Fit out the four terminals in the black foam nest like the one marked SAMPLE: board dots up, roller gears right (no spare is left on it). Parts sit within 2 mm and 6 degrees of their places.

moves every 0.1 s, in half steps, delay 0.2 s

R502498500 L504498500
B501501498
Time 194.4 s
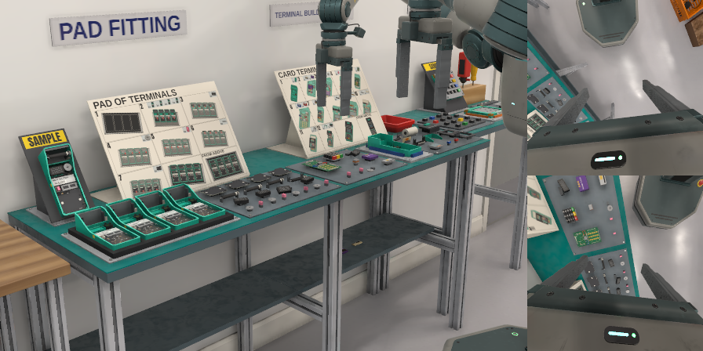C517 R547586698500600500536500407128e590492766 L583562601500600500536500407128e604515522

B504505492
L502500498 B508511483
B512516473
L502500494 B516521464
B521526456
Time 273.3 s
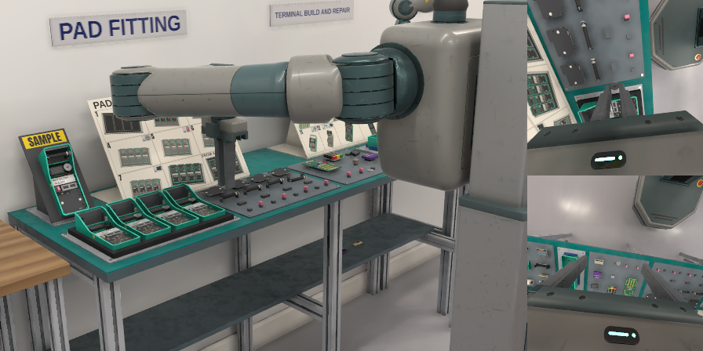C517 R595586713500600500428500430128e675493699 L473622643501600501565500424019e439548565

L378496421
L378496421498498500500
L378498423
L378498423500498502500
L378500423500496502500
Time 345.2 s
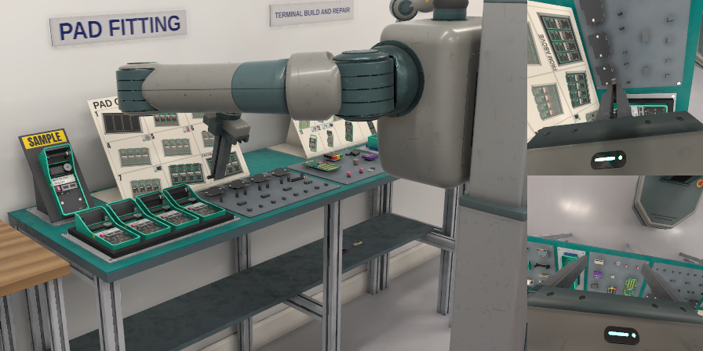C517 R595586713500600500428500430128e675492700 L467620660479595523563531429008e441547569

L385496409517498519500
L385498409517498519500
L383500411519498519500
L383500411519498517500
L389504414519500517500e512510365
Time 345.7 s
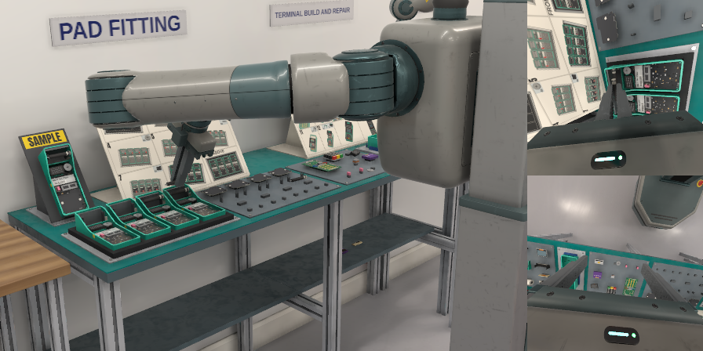C517 R595586713500600500428500430128e675492700 L443619642468588535559547435008e435547540

L400508421517500515500e515506383
L419510436513500513500
L440510452511500509500
L464506471
L481504483504500504500
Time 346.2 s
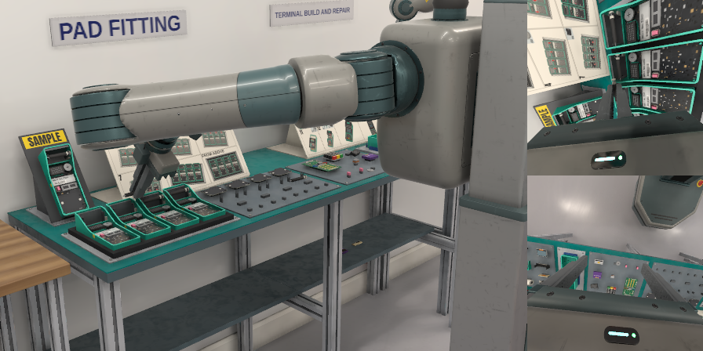C517 R595586713500600500428500430128e675493700 L421620626459579545554561442008e437549513

hold
hold
hold
hold
hold
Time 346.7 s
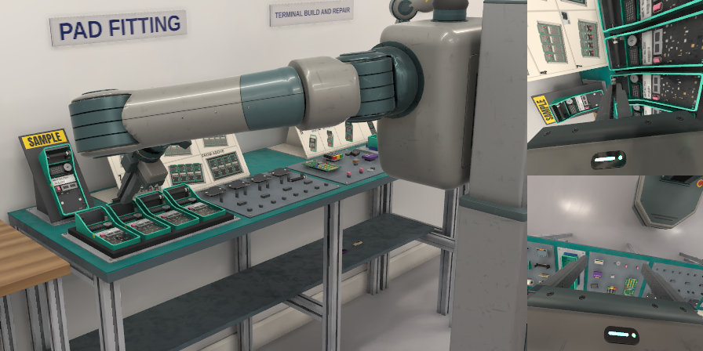C517 R595586713500600500428500430128e675493700 L416621622456576547552565444008e438550507

L504498500
hold
hold
L502498500
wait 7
L502506500
L502514500
L502522500
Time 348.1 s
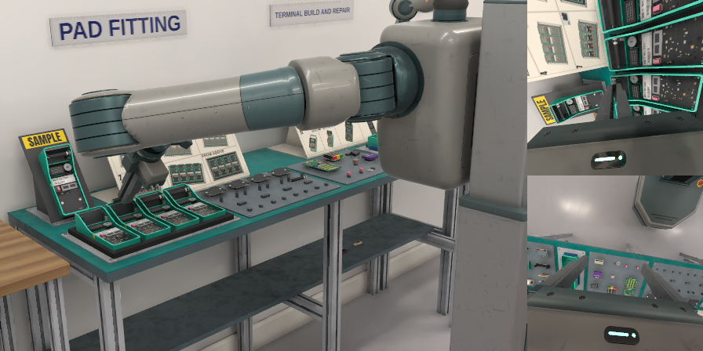C517 R595586713500600500428500430128e675493700 L417621622456576547552564444008e438550508

L502522498
L502520498
L502516498
hold
L502506500
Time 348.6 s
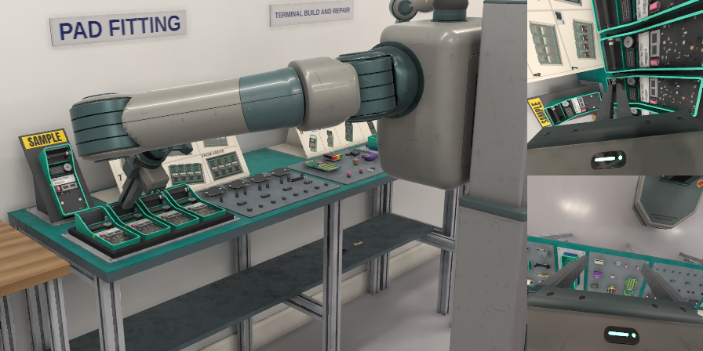C517 R595586713500600500428500430128e675493700 L417625622456576547552564444008e438552508

hold
hold
L500498498
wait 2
L500498498500498500508
hold
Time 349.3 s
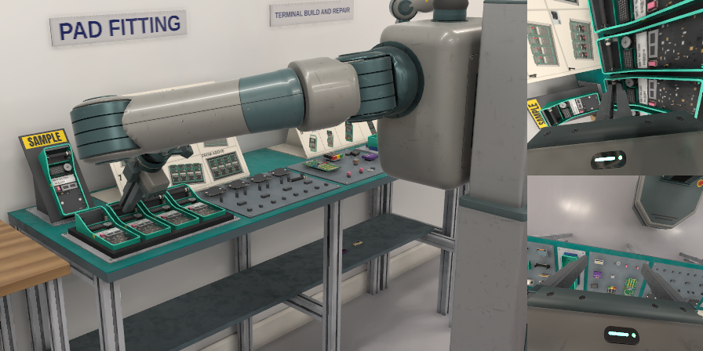C517 R595586713500600500428500430128e675493700 L417627622456576547552564444008e438553508

hold
L502498500500500500500
L504494498
L511482489
L523468484500502500500
L542464501498502498500
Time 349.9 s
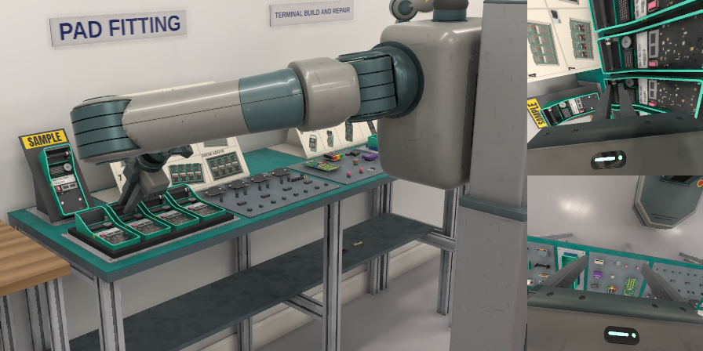C517 R595586713500600500428500430128e675493700 L417627622456577547552564444016e438553509

L562472527494502494500
L585482556487502491500e481488590
L598488575485502487500e479486620
L609490582483502487500
L613494584483502487500
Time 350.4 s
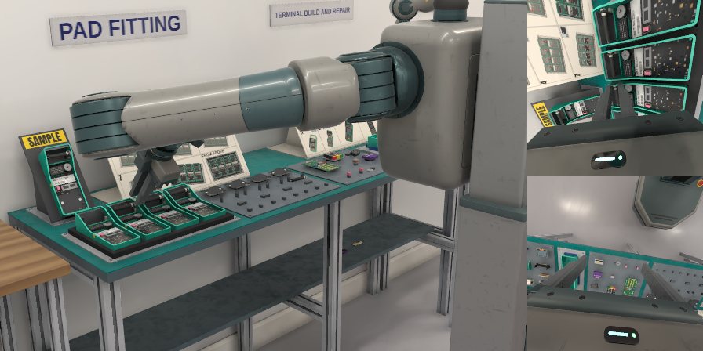C517 R595586712500600500428500430128e675492700 L425622625458579546553562442016e437551512

L615494583483502487500
L613496584483502487500
L613498586483502485500e516494653
L611500586483502485500e524492651
L613500586483504485500
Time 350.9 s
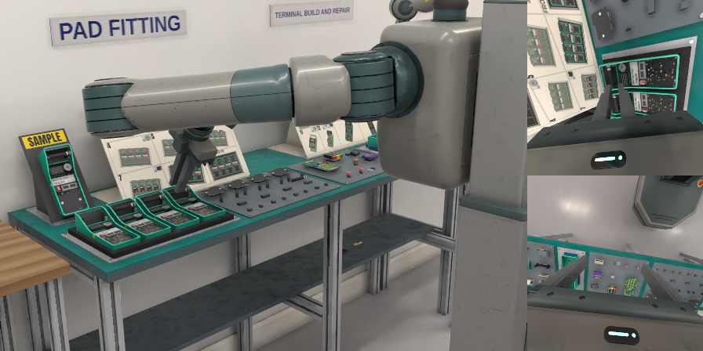C517 R595586713500600500428500430128e675492700 L447620642466587536557549435016e435550540

L613502584483504487500
L613504584485504487500
L613506584485502487500
L613508584485502485500
L613508584485502485500
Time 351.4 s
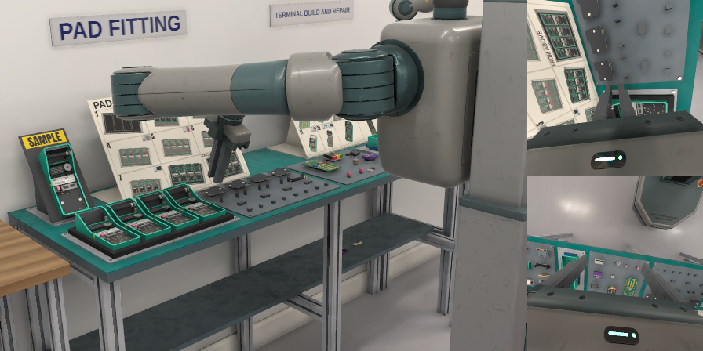C517 R595586713500600500428500430128e675492700 L470621659476594526560535428016e441549570

L613510584485504485500
L613512584485504485500
L613514584485504487500
L611514584485502487500
L611516584487502487500
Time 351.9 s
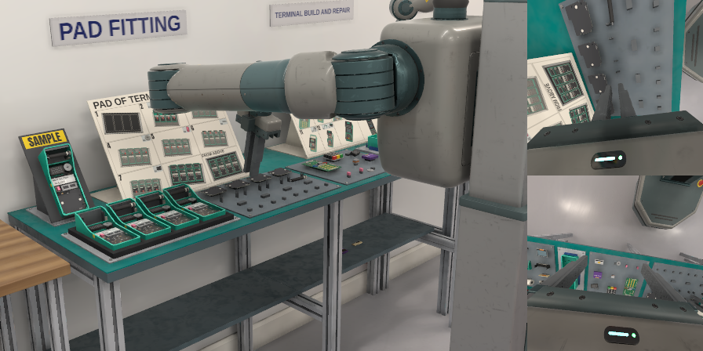C517 R595586713500600500428500430128e675492700 L492623677486598515562520424016e455551596

L609516582487502487500
L602518574489502487500
L589516565489502489500
L568512549493502490500
L547508535496502494500
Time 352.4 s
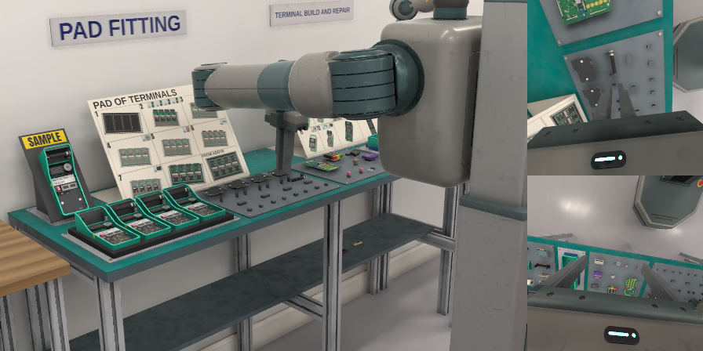C517 R595586713500600500428500430128e675492700 L515627694495600504562506422016e476554617

L527504518
hold
hold
hold
hold
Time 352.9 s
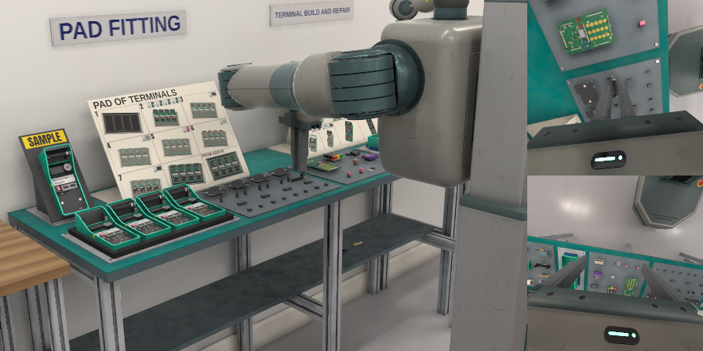C517 R595586713500600500428500430128e675492700 L524629701499600499561500421016e488556625

hold
hold
hold
hold
L498498496
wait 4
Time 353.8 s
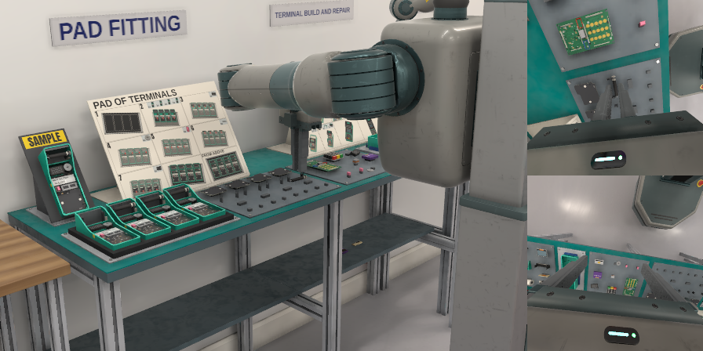C517 R595586713500600500428500430128e675492700 L524629701499600500561500421016e488556625

L500514498500500498503
L498528500500498498500
L498538500
L500534500
L500520498
L500510496
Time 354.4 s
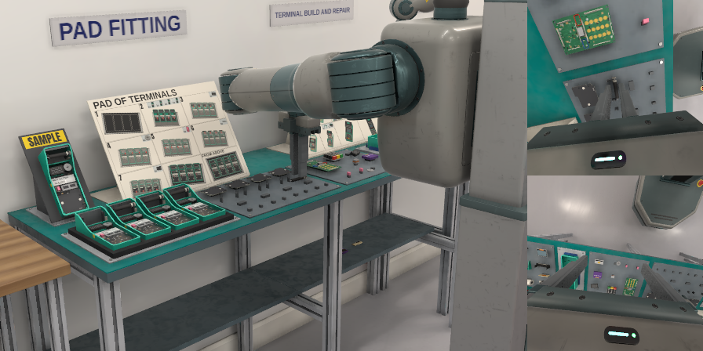C517 R595586713500600500428500430128e675492700 L524634702500600500562499421019e488558624

L500502496
hold
hold
L500498498500500500488
hold
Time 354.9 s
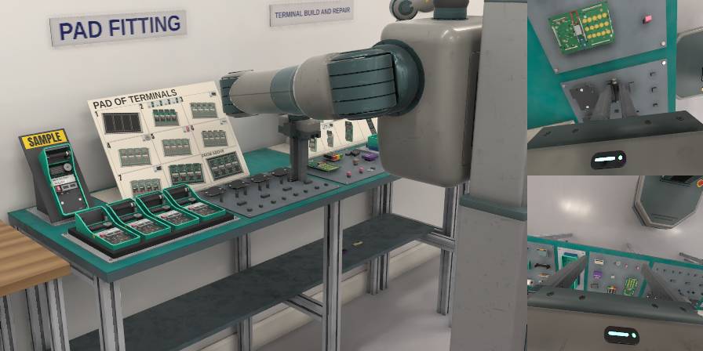C517 R595586713500600500428500430128e675492700 L524636702500600500562500421019e489560624

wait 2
L500494498500500500497
L500476498
L496458494
L476452478504500502500
L451458458506498506500
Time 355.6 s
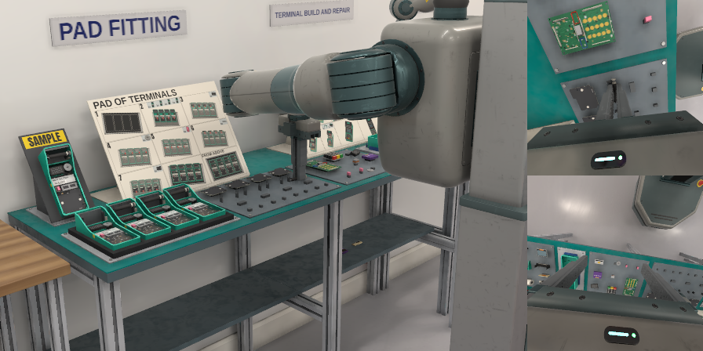C517 R595586713500600500428500430128e675492700 L524635702500600499562499421008e489560624

L421466438511498509500
L404472425511498511500
L393474418511498511500
L393476414511498511500
L391478412513498511500
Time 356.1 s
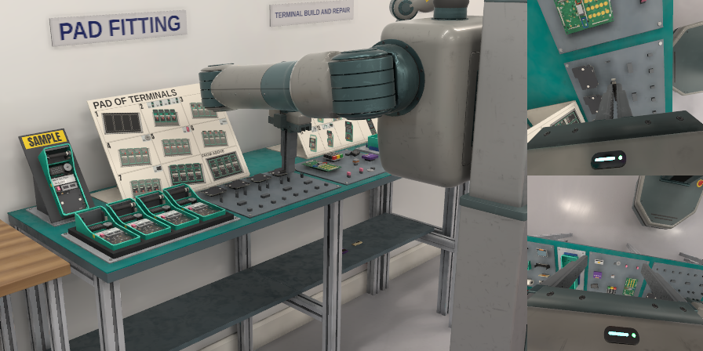C517 R595586713500600500428500430128e675492700 L514628694496600505562506422008e475555616

L391480412513498511500
L389480412513498511500
L389480412511498513500
L391482412511498513500
L391484414513498513500
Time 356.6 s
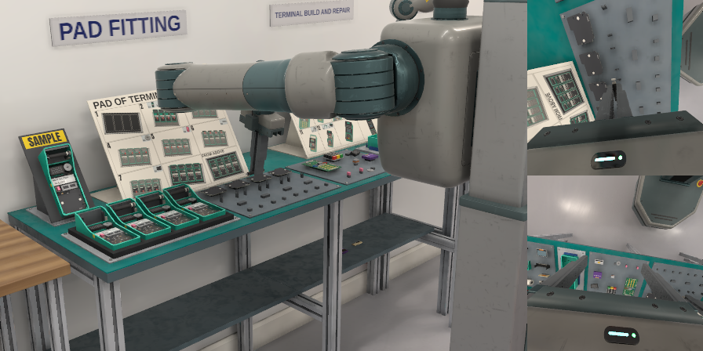C517 R595586713500600500428500430128e675492700 L492624677488598514562519424008e455551595

L391484414513498511500
L389486412513498511500
L389488412513498511500e454488369
L391490412513498511500
L391492412513496513500
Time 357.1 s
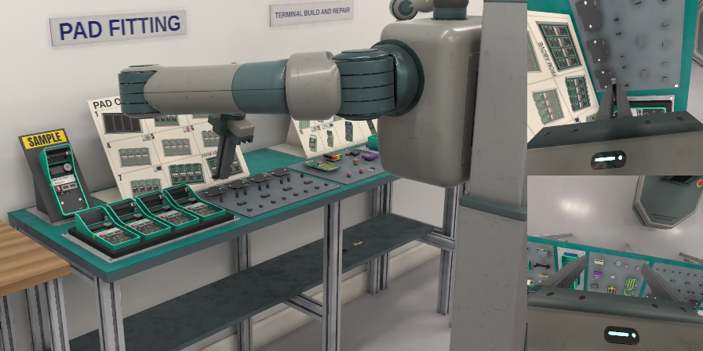C517 R595586713500600500428500430128e675492700 L469620660479595523561531427008e442549571

L391492412513496513500
L389494412513496513500
L389494414513498511500
L389496412513498511500
L389498412515498511500e506502365
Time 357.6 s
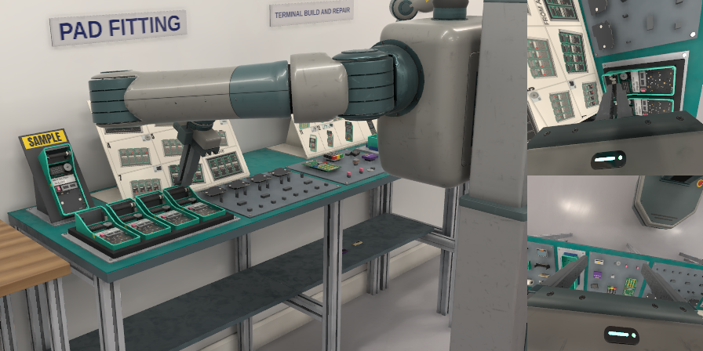C517 R595586713500600500428500430128e675492700 L447619643471591531559542432008e435548543

L389500412515498513500e510498371
L389500414515498513500
L391502414515498513500
L391500414515498513500
L400504419513498511500
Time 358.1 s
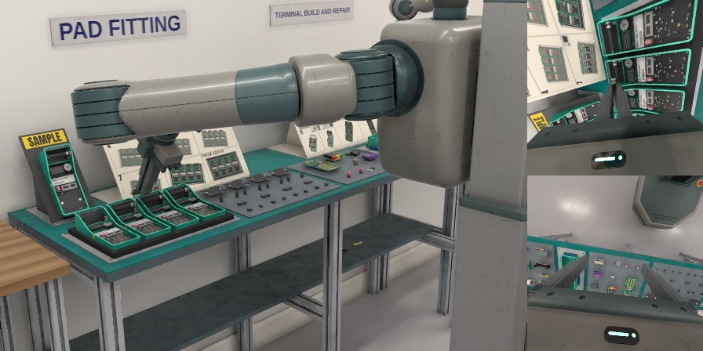C517 R595586713500600500428500430128e675493700 L424619626464585539556553437008e436548516

L412506429511498509500
L434508447509500507500e518498448
L453506461506500506500
L476504478504500504500
L489502489
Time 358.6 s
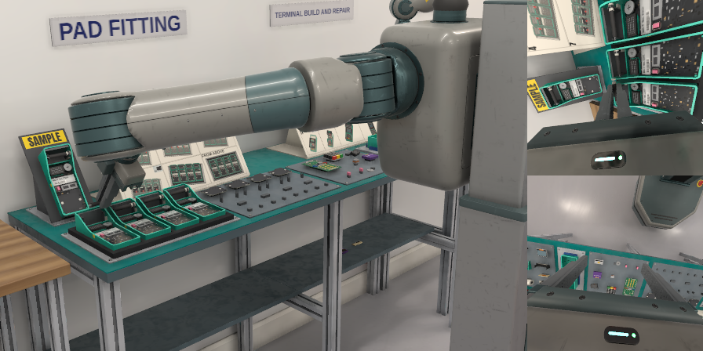C517 R595586713500600500428500430128e675493699 L405620611458578546553562443008e441549497

hold
hold
hold
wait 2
L504498500
L504498502
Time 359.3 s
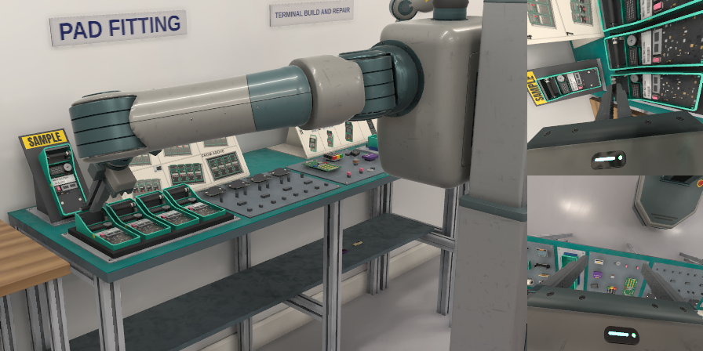C517 R595586713500600500428500430128e675492700 L401621608456577547552564444008e442549494

hold
hold
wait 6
L502506498
L502514498
L502520498
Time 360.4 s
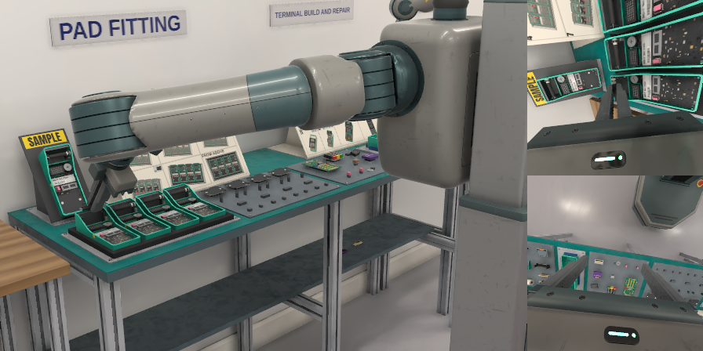C517 R595586713500600500428500430128e675492700 L402621608456577547552564444008e442549495

L502522500
L502520500
L502518500
hold
hold
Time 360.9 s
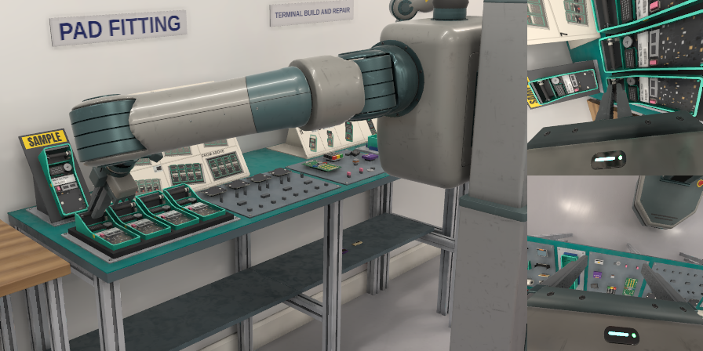C517 R595586713500600500428500430128e675492700 L402625608456577547552564444008e442550495

hold
hold
hold
L502498498500500500508
hold
hold
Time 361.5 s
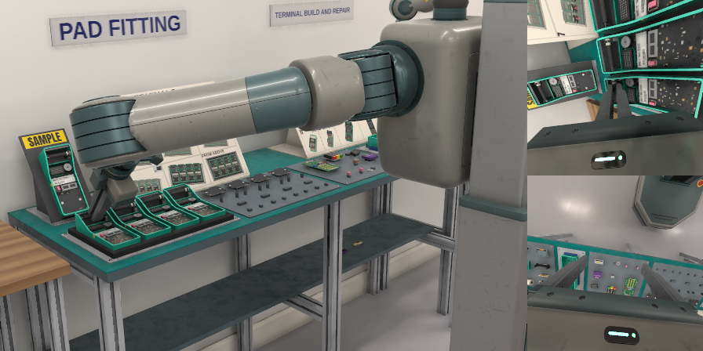C517 R595586713500600500428500430128e675492700 L402626609456577547552564444008e442551495

hold
L502496498
L509482489
L521466486
L538460503496500496500
L553464532491500491500
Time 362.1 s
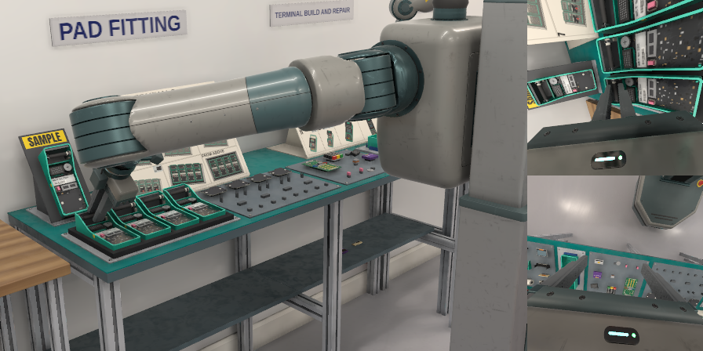C517 R595586713500600500428500430128e675492700 L403625608456577547552564444016e442551495

L569472565485500485500
L581478584481500483500e465486613
L590480595479500482500e464482633
L592480597479500482500e469476647
L594482597478500480500e477484650
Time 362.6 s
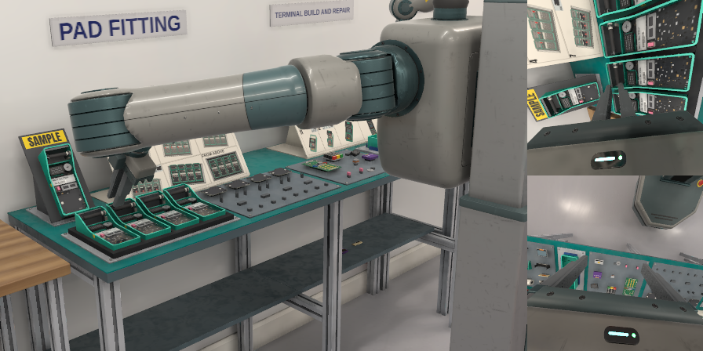C517 R595586713500600500428500430128e675492700 L414619617462583541557556439016e439549503

L594486597478500480500e486486656
L594490599478500480500e494488655
L594494599478500480500e502484656
L594494599478500480500e512488656
L594496597478500480500
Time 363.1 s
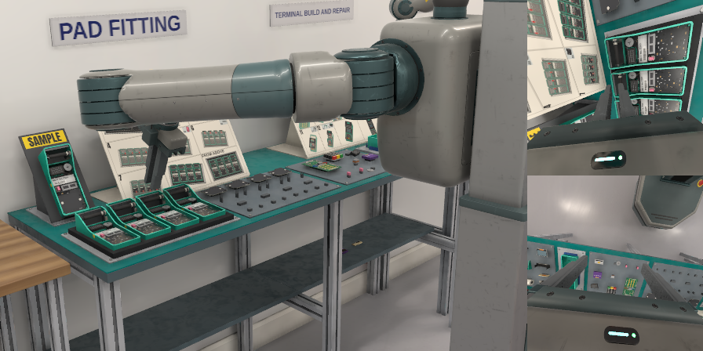C517 R595586713500600500428500430128e675492700 L433617637475593528563537432016e435545532

L594504597478500480500
L592516595479500482500
L589530593479502482500
L585544590481502481500
L578550580483500483500
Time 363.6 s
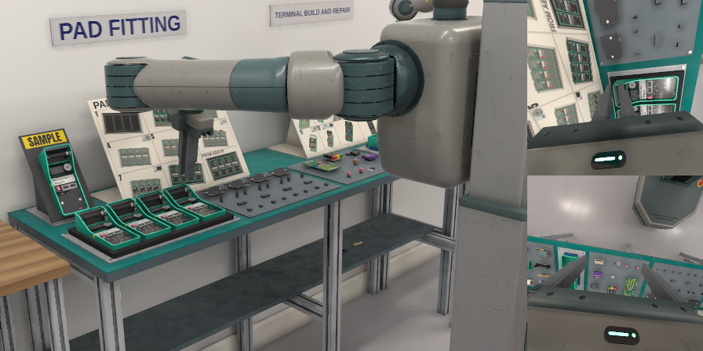C517 R595586713500600500428500430128e675492700 L451618657488599512567517428016e439544563

L567548569487500487500
L552538550489500491500
L535526533493500492500
L519514517
hold
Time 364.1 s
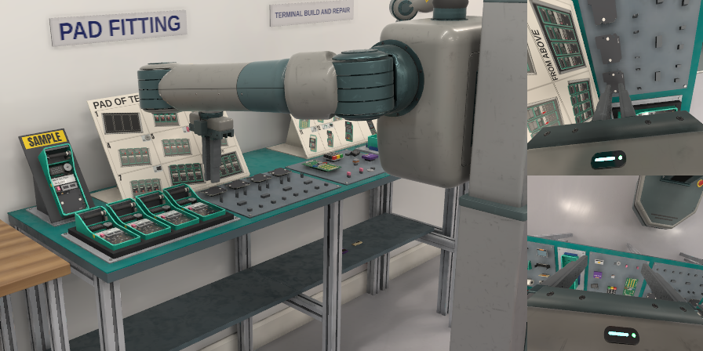C517 R595586713500600500428500430128e675492700 L465627672498600501568501427016e449550587

hold
hold
hold
hold
L500498498
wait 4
L498498496
hold
hold
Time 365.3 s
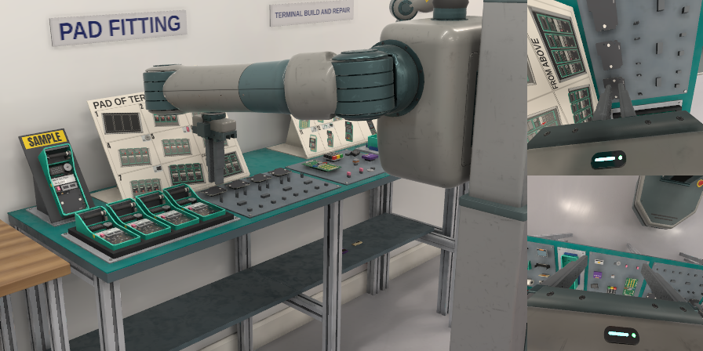C517 R595586713500600500428500430128e675492700 L467629674500600500568500427016e452551591

L500504498500500500540
L500512500500500500540
L500520500500500500532
L500524500
L500524498
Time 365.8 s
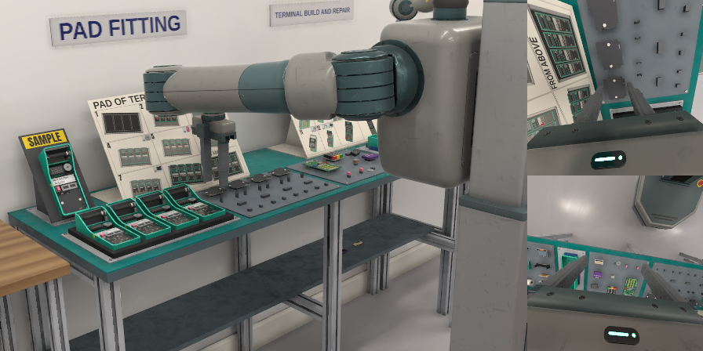C517 R595586713500600500428500430128e675492700 L467630674500600500568500427057e452552591

L500520498
L500512496
hold
hold
hold
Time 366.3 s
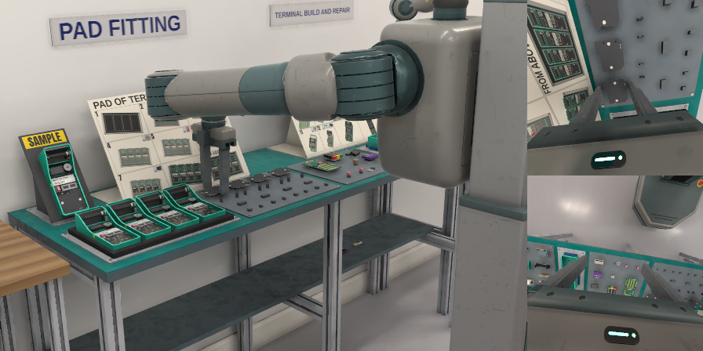C517 R595586713500600500428500430128e675492700 L467634674500600500568500427062e452554591

L500498498500500500488
hold
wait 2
L500496498
L500484498500500500496
L499472492
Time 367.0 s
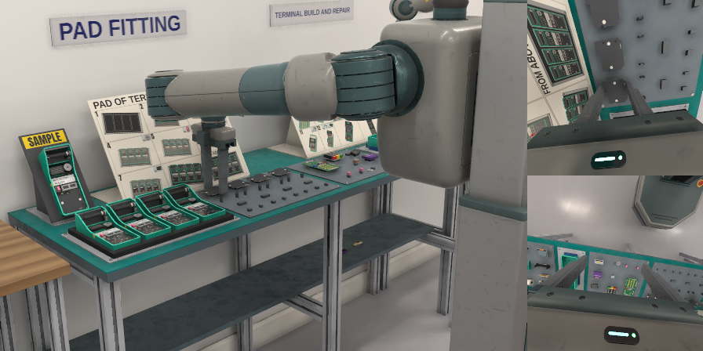C517 R595586713500600500428500430128e675492700 L467634674500600499568500427054e452554591

L500462472
L500458444
L498456416
L498456396
L497464382
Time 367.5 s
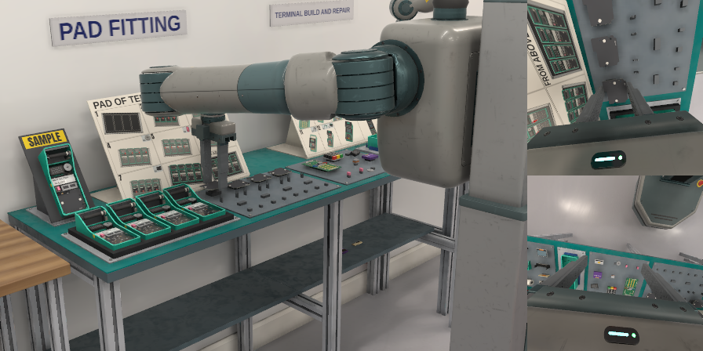C517 R595586713500600500428500430128e675492700 L467629669500600500568500427053e450552588

L498474376
L498488374e460486393
L498502376
L499510384
L500516398
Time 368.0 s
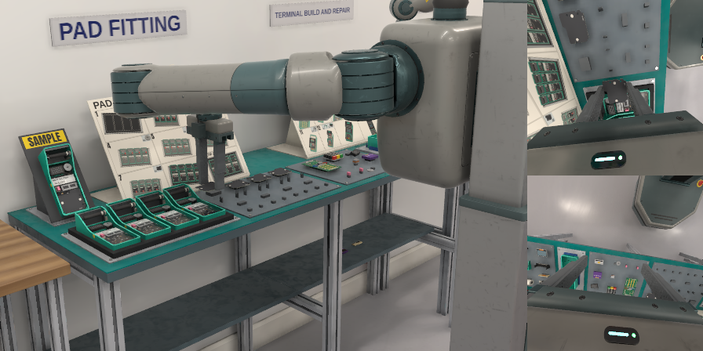C517 R595586713500600500428500430128e675492700 L466623646499600500568501427053e440548568

L500514420500498500500
L500512444
L500506468
hold
L502500494
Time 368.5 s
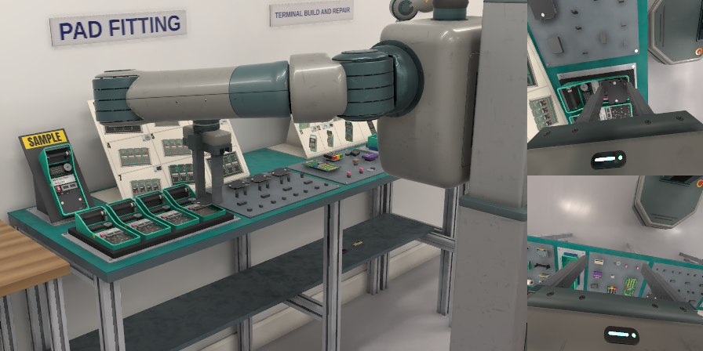C517 R595586713500600500428500430128e675492700 L466626629499600500568501427053e436548551

hold
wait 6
L500506498
L500512498
L502520498
L502520498500502500500
